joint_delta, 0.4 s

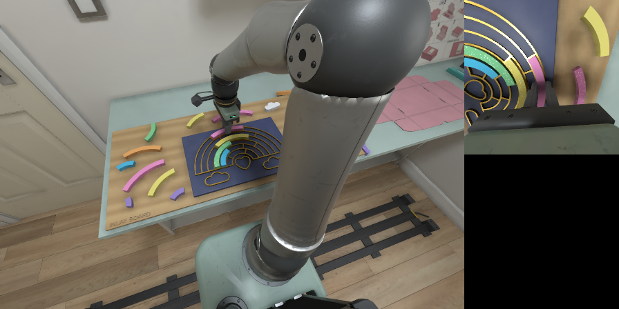R joints 20 9 23 119 -4 53 90, 441 13 843, 0 0 -100, 100 10 0, 15. Torso joints 332. Base. Head -17 55. Camera 1 129 1333, 55 -17 -82, -30 -96 0

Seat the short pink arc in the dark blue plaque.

R499501500501499497501515 B500500500 E499500
